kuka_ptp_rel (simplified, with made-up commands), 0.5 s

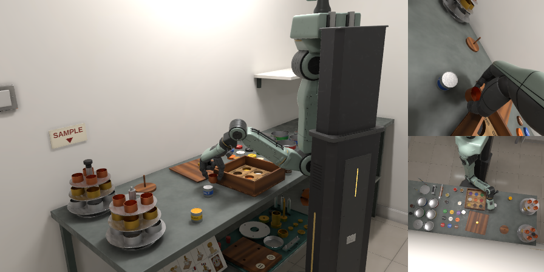R joints -70 -7 132 -25 -94 15, 288 335 58, 14 -15 -98, 74 68 1, 21, tips 19 28 148, 20 83 150, 8 52 85, -13 48 75. Torso joints 634. Camera -949 967 657, 86 -42 -28, -44 -89 -4

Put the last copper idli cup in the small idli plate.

PTP_REL {A1 -7.47, A2 13.36, A3 -0.79, A4 -2.54, A5 -12.02, A6 -4.34}
GRIP(5.8)
SET_middle({middle_x 0.1, middle_y 0.1, middle_z -6.6})
SET_ring({ring_x 0.0, ring_y 1.3, ring_z -4.6})
